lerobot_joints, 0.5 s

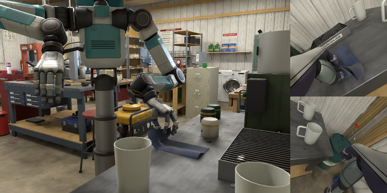R joints 91 49 -109 115 -137 63 -97, 517 -153 222, 0 0 -100, 100 0 0, 93, tips 15 -10 122, 21 103 119, 4 105 123, -13 105 119, -28 101 98. L joints 1 33 -40 118 -18 -89 92, 394 201 49, 17 -2 -98, -70 -70 -11, 14, tips 17 -44 120, 22 -59 121, 4 -86 123, -13 -87 119, -28 -88 105. Torso joints 603. Camera 1222 -47 331, -96 21 -16, 21 98 -1
{"right_j1.pos": 90.6, "right_j2.pos": 48.8, "right_j3.pos": -109.2, "right_j4.pos": 115.4, "right_j5.pos": -136.9, "right_j6.pos": 63.0, "right_j7.pos": -97.2, "right_grip.pos": 100, "right_thumb_x.pos": 14.9, "right_thumb_y.pos": -9.7, "right_thumb_z.pos": 122.0, "right_index_x.pos": 21.3, "right_index_y.pos": 103.4, "right_index_z.pos": 119.1, "right_middle_x.pos": 4.0, "right_middle_y.pos": 105.1, "right_middle_z.pos": 122.9, "right_ring_x.pos": -12.5, "right_ring_y.pos": 105.4, "right_ring_z.pos": 119.5, "right_little_x.pos": -28.4, "right_little_y.pos": 101.5, "right_little_z.pos": 98.4, "left_j1.pos": 1.1, "left_j2.pos": 32.8, "left_j3.pos": -39.7, "left_j4.pos": 117.8, "left_j5.pos": -18.1, "left_j6.pos": -88.9, "left_j7.pos": 92.4, "left_grip.pos": 15, "left_thumb_x.pos": 17.0, "left_thumb_y.pos": -43.8, "left_thumb_z.pos": 120.0, "left_index_x.pos": 21.9, "left_index_y.pos": -59.2, "left_index_z.pos": 120.5, "left_middle_x.pos": 3.6, "left_middle_y.pos": -86.2, "left_middle_z.pos": 123.1, "left_ring_x.pos": -12.6, "left_ring_y.pos": -87.0, "left_ring_z.pos": 119.2, "left_little_x.pos": -27.9, "left_little_y.pos": -87.7, "left_little_z.pos": 104.7, "t1.pos": 603.0}

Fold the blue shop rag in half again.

{"right_j1.pos": 90.6, "right_j2.pos": 48.9, "right_j3.pos": -109.2, "right_j4.pos": 115.4, "right_j5.pos": -136.9, "right_j6.pos": 63.0, "right_j7.pos": -97.1, "right_grip.pos": 100, "right_thumb_x.pos": 14.8, "right_thumb_y.pos": -9.7, "right_thumb_z.pos": 122.0, "right_index_x.pos": 21.3, "right_index_y.pos": 103.4, "right_index_z.pos": 119.1, "right_middle_x.pos": 3.9, "right_middle_y.pos": 105.1, "right_middle_z.pos": 122.9, "right_ring_x.pos": -12.6, "right_ring_y.pos": 105.3, "right_ring_z.pos": 119.5, "right_little_x.pos": -28.4, "right_little_y.pos": 101.5, "right_little_z.pos": 98.4, "left_j1.pos": 7.7, "left_j2.pos": 36.3, "left_j3.pos": -28.5, "left_j4.pos": 109.4, "left_j5.pos": 8.3, "left_j6.pos": -83.7, "left_j7.pos": 81.8, "left_grip.pos": 0, "left_thumb_x.pos": 18.8, "left_thumb_y.pos": -51.2, "left_thumb_z.pos": 116.7, "left_index_x.pos": 21.5, "left_index_y.pos": -53.1, "left_index_z.pos": 118.6, "left_middle_x.pos": 3.6, "left_middle_y.pos": -86.2, "left_middle_z.pos": 123.1, "left_ring_x.pos": -12.6, "left_ring_y.pos": -86.5, "left_ring_z.pos": 118.9, "left_little_x.pos": -27.7, "left_little_y.pos": -87.1, "left_little_z.pos": 105.0, "t1.pos": 603.0}
